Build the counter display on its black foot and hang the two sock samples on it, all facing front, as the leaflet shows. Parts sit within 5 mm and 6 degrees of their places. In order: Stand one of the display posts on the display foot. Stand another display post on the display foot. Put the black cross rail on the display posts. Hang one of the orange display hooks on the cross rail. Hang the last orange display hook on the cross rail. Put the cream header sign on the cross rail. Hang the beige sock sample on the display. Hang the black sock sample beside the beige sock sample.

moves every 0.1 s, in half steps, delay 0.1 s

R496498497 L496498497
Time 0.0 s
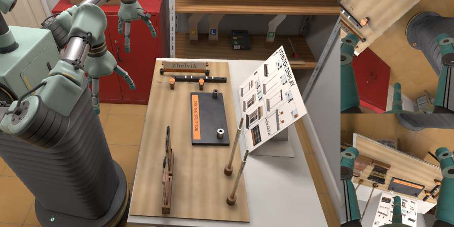C547 R447638406500600500521500598142t500418647i571541647m429541647e429600342 L461638486500600500479500402142t500582647i571459647m429459647e443605548

B503498496
B511493485
B523486469
B533478454
B542472442
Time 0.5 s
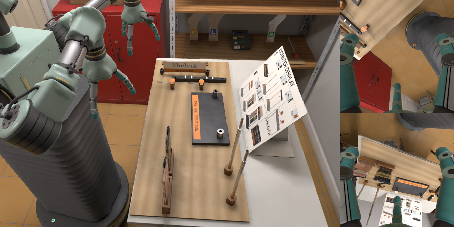C547 R450637394500600499528501596142t500418647i571541647m429541647e427601330 L470638473500600499472499404142t500582647i571459647m429459647e458605534

B547468435
B549467431
B548467433
B544470438
B537474447
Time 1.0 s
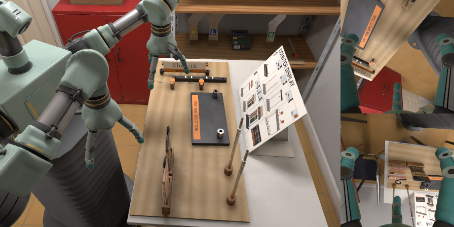C547 R457638354500600500547500588142t500418647i571541647m429541647e421600301 L493638427499600500453500412142t500582647i571459647m429459647e489605497

L494496505 B528481460
B518489476
hold
hold
hold
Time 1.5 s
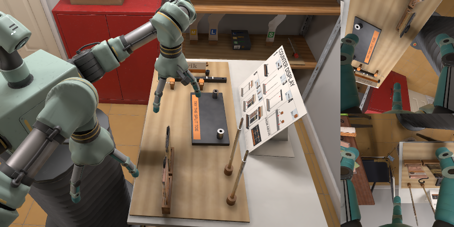C547 R456638335500600501556500583142t500418647i571541647m429541647e415600284 L499638404500600501444500417142t500582647i571459647m429459647e505605470

hold
hold
R502502490
hold
hold
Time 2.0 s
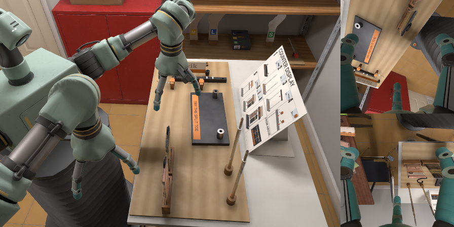C547 R456638336500600500556500583142t500418647i571541647m429541647e415600284 L499638405500600500444500417142t500582647i571459647m429459647e505605470

hold
hold
hold
hold
hold
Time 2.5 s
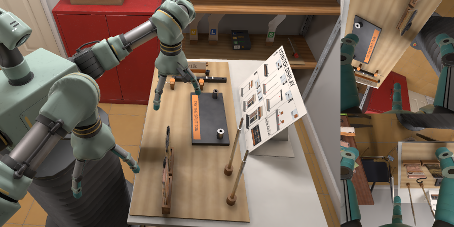C547 R456638337500600500556500583142t500418647i571541647m429541647e415600284 L499638406500600500444500417142t500582647i571459647m429459647e505605471

L517494480500494500500t500493500i494503500m506503500
L537490462500488500500t500488500i489506500m511506500
L565488434499480498500t500489500i490506500m510506500
L585490415499474498500t500491500i491506500m509506500
L600492401499472498500t500494500i491506500m510506500
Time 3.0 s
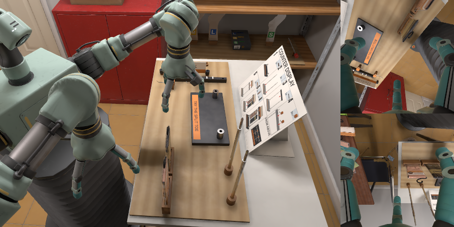C547 R456638337500600500556500583142t500418647i571541647m429541647e415600284 L507637398500600500452499412122t500569647i560466647m440466647e506603463

L605496396497470499500t500495500i490506500m510506500
L607498397497468499500t500495500i490505500m510505500
L607502397496468497500t500493500i490505500m510505500
L607506397498468496500t500492500i490505500m510506500
L606510398498470496500t500492500i490506500m510506500
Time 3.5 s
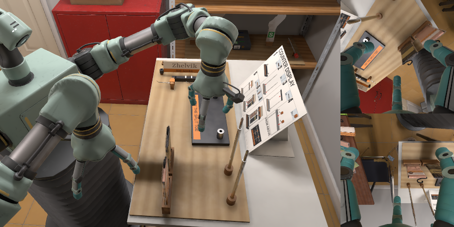C547 R456638337500600500556500583142t500418647i571541647m429541647e415600284 L526637380499600499469498405096t500561647i546473647m454473647e508600447

L601514403498470496500t500492500i490506500m510506500
L593518409498472496500t500491500i490506500m510506500
L580524422498476496500t500491500i489506500m511506500
L565526437498478496500t500490500i489506500m511506500
L543524456t500488500i489506500m510506500
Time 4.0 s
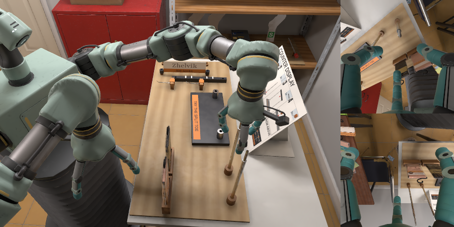C547 R456638337500600500556500583142t500418647i571541647m429541647e415600285 L547641360500600498489498401060t500546647i530482647m470483647e505602415

L524514477498490496500t500488500i495503500m505503500
L507506492t500487500i496503500m504503500
Lt500493499i498501499m502501499
Lt500491497i486508495m514508495
Lt500495500i499501500m501500500
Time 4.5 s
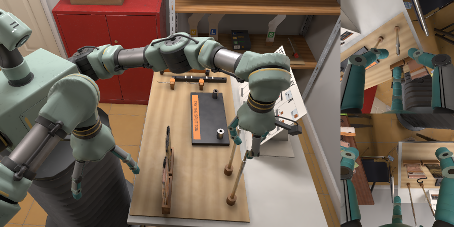C547 R456638337500600500556500583142t500418647i571541647m429541647e415600284 L550643357501600498493498400040t500531647i523487647m477487647e503603409

Lt500492498i491505496m509505496
Lt500483494i484510491m516510491
L492498502t500500501i505497502m495498502
L491498504
L491496504
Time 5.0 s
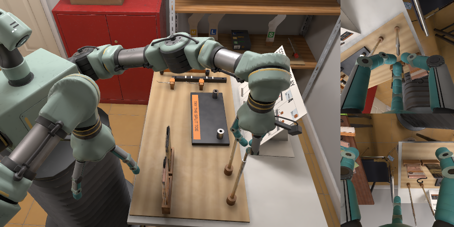C547 R456638337500600500556500583142t500418647i571541647m429541647e415600284 L550643357502600497493498400024t500522645i516491645m484491645e503603409

Lt500504501m494496502
Li502499500
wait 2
L496516500503500501500
L496534497505500502500
L498554496
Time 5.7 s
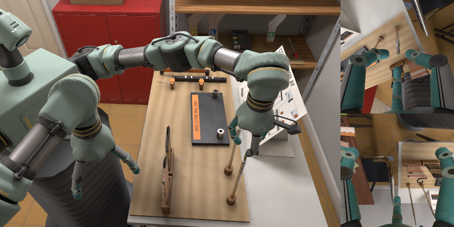C547 R456638337500600500556500583142t500418647i571541647m429541647e415600284 L550644357501600498493498400036t500526646i522487647m478487647e504604409

L499560498505500502500
L498564501
L497562504
L495562503
L495556503
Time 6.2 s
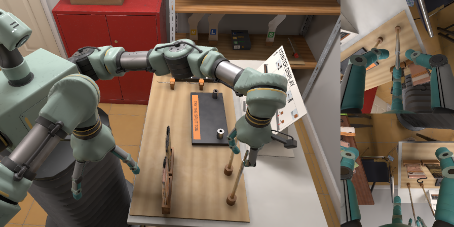C547 R456638337500600500556500583142t500418647i571541647m429541647e415600284 L550656356500600501493501400036t500526646i523487647m478487647e507611411

L495540503
hold
L496506502
Lt500496500i496502500m504502500
Lt500495500m505503500
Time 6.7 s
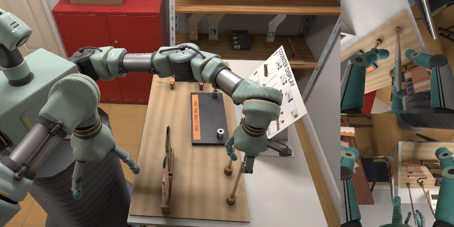C547 R456638337500600500556500583142t500418647i571541647m429541647e415600284 L550662356500600501493501400036t500526646i522487647m478487647e508614413

Li496502500m505503500
Lt500495500i496503500m505503500
Lt500495500i496503500m505503500
Lt500495500i496503500m505503500
Lt500495500i495502500m505503499
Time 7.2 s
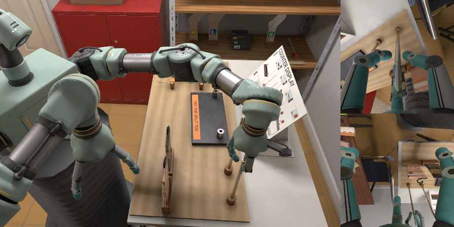C547 R456638337500600500556500583142t500418647i571541647m429541647e415600284 L550663356500600501493501400020t500518646i516491647m485491647e508614413

Lt500495500i495502500m505503499
Lt500495500i495502500m505503500
Lt500495500i495503500m504502500
Lt500499500i499501500m501500500
Lt500495497i493505495m507504495
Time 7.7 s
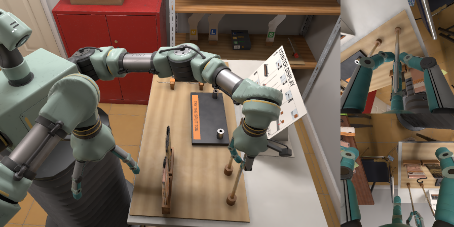C547 R456638337500600500556500583142t500418647i571541647m429541647e415600284 L550662356500600501493501400009t500512647i512493647m490494647e508614413

Lt500490494i486508491m513508491
Lt500486492i482511488m517510488
Li483510489
hold
Lm516509490
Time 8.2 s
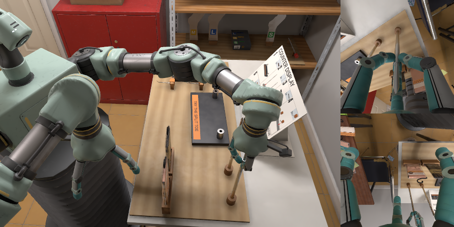C547 R456638337500600500556500583142t500418647i571541647m429541647e415600284 L550663356500600501493501400006t500511646i510493646m491495646e508614413

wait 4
L496496502
hold
hold
hold
L496472502
L496448502
L495428503
L491424509
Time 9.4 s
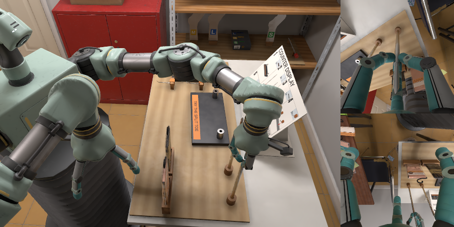C547 R456638337500600500556500583142t500418647i571541647m429541647e415600284 L550660356500600501493501400006t500511646i510493646m491495646e508613412

L481428529
L472434556
L466438588
L462442613
L465446631
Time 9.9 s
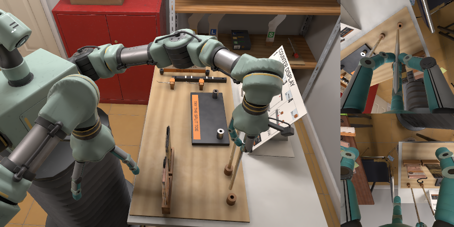C547 R456638336500600500556500583142t500418647i571541647m429541647e415600284 L548646363501600501493501400006t500511646i510493646m491495646e507604419

L469454640499500503500
L477462643i484511489m516508490
L485472646
L496480645
L503488646
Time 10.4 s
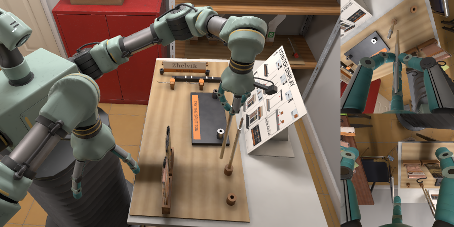C547 R456638337500600500556500583142t500418647i571541647m429541647e415600284 L543638389500600500493500400006t500511646i510494646m491495646e507599447

L514498645
L521506641
L527518625e486526576
L526526601
L520536566
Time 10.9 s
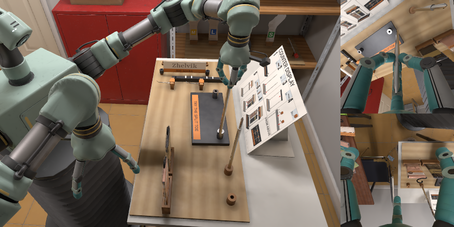C547 R456638337500600500556500583142t500418647i571541647m429541647e415600284 L547639420500600500493500400006t500511646i510494646m492495646e503602472

L511540535
L503532514
hold
hold
hold
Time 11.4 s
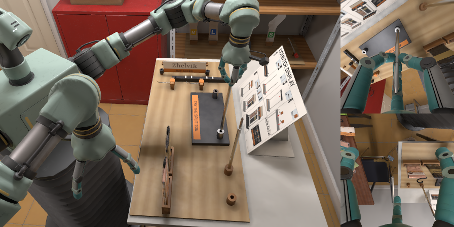C547 R456638337500600500556500583142t500418647i571541647m429541647e415600284 L550645426500600500493500400006t500511646i510494646m492495646e503606476

hold
hold
hold
L496496497
L497496495
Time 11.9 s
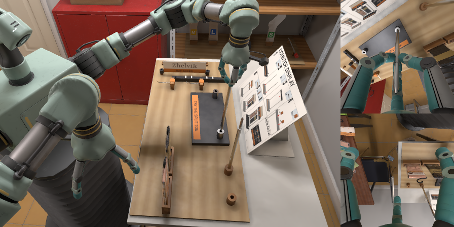C547 R456638337500600500556500583142t500418647i571541647m429541647e415600284 L550645426500600500493500400006t500511646i510494646m492495646e503606476

hold
L496496497
hold
hold
L496498502
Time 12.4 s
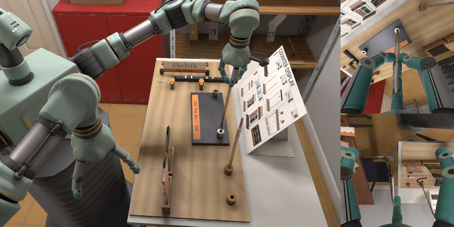C547 R456638337500600500556500583142t500418647i571541647m429541647e415600284 L550645426500600500493500400006t500511646i510494646m492495646e503606475

L496500504
L494506505
L494508505
L495510503
L496510500
L497512499
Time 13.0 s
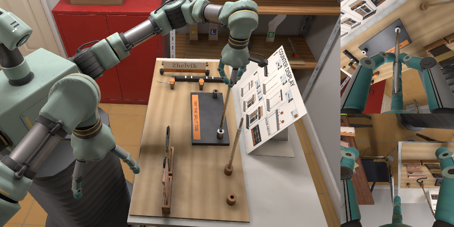C547 R456638337500600500556500583142t500418647i571541647m429541647e415600284 L549647427500600500493500400006t500511646i510494646m492495646e503607477

L496512497
L496512500
L495510498
L493510499
L493510499499500498500
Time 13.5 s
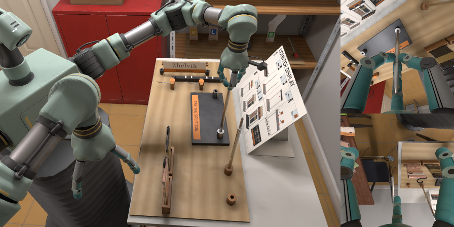C547 R456638337500600500556500583142t500418647i571541647m429541647e415600284 L549650426500600500493500400006t500511646i510494646m492495646e504609477

L493510499
L492510497501500497500
L494512496
L495512498
L495512498
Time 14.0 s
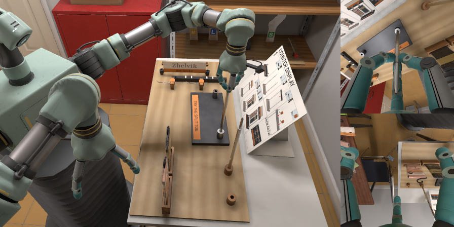C547 R456638337500600500556500583142t500418647i571541647m429541647e415600284 L549653426501600500493500400006t500511646i510494646m492495646e504611478

L496510500
L496510500
L497510499
L497512499
L497512499
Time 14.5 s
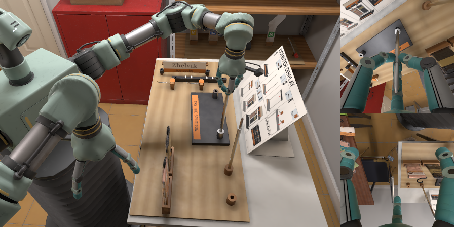C547 R456638337500600500556500583142t500418647i571541647m429541647e415600284 L549656426501600501493501400006t500511646i510494646m492495646e504613479

L496512500
L496510500
L496510500
L497510499
L497512499
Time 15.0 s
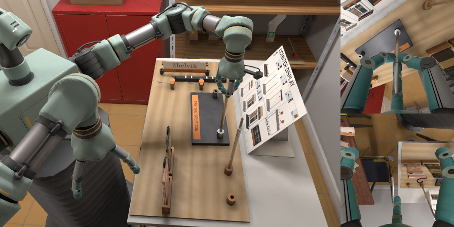C547 R456638337500600500556500583142t500418647i571541647m429541647e415600284 L549658426501600500493501400006t500511646i510494646m492495646e504614479

L497496499i485512490m515509491
hold
hold
hold
hold
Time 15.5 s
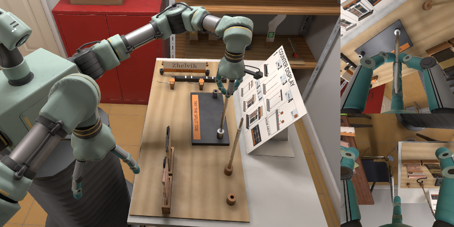C547 R456638337500600500556500583142t500418647i571541647m429541647e415600284 L549658426501600500493500400006t500511646i511494646m492495646e504614479

hold
Lt500493496i491506495m508505495
Lt500499500i499501500m501501500
Lt500501500i501499500m499499500
Lt500502500i502499500m498498500
Lt500503499i503498499m497498499
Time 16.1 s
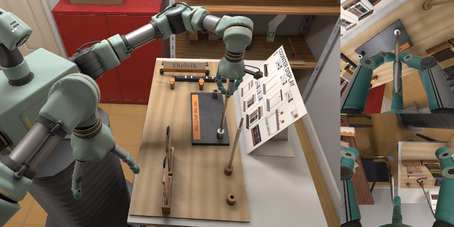C547 R456638337500600500556500583142t500418647i571541647m429541647e415600284 L549658426501600501493501400009t500513647i512493647m490495646e504614479

Lt500507500i506497500m492496500
Lt500509500i508496500m491495500
Li506497501m493496501
Li503498500
hold
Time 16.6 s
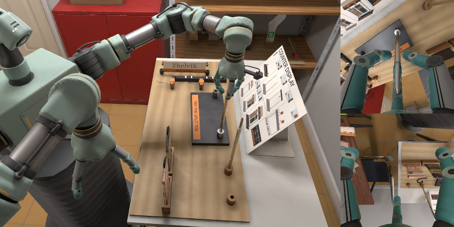C547 R456638337500600500556500583142t500418647i571541647m429541647e415600284 L549658426501600501493501400028t500522646i519489647m482490646e504614479

Lm499499500
hold
hold
hold
L498470501
L498442501
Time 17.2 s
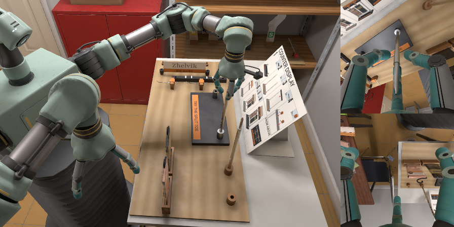C547 R456638337500600500556500583142t500418647i571541647m429541647e415600284 L549658426501600501493501400030t500523646i520489646m480489646e504614479

L497416499
L496408497t500503500i503499500m497498500
L496418491
L498430479i502499500
L501452448
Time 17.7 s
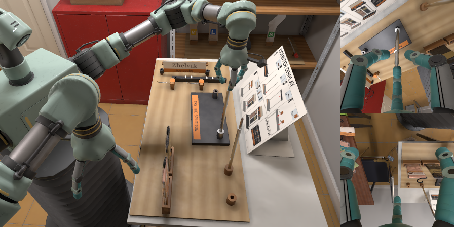C547 R456638337500600500556500583142t500418647i571541647m429541647e415600284 L549645426501600500493500400034t500525646i522488646m478488646e503606476

L506468412
L507482380
L510492359
L509502352
L508508355
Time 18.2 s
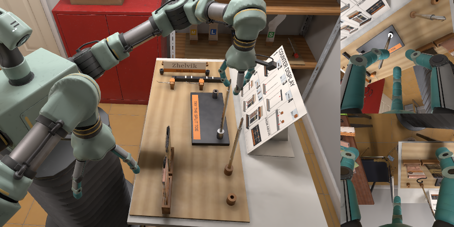C547 R456638337500600500556500583142t500418647i571541647m429541647e415600284 L550639410501600501493501400036t500526646i522487646m477487646e506600461

L506516378498500501500
L504522409
L502518445
hold
hold
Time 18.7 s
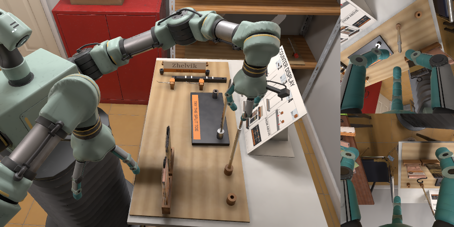C547 R456638337500600500556500583142t500418647i571541647m429541647e415600285 L552643386500600501493501400036t500526646i522487646m477487646e509601439

hold
L496498500
hold
L496508500
L496524502
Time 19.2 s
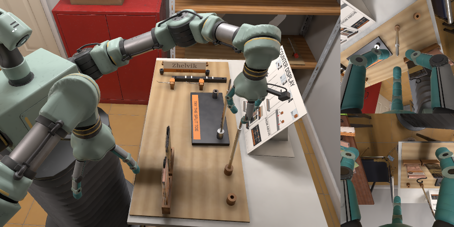C547 R456638337500600500556500583142t500418647i571541647m429541647e415600285 L552643386500600500493500400036t500526646i522487646m477487646e509602439

L496540502
L497552504
L496558502
L496562502
L496560500
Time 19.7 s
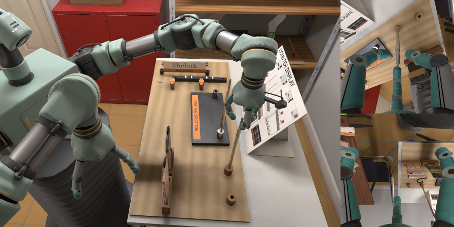C547 R456638337500600500556500583142t500418647i571541647m429541647e415600284 L552652386500600500493500400036t500526646i522487646m477487646e511606441

L496558502
L496548500
hold
hold
hold
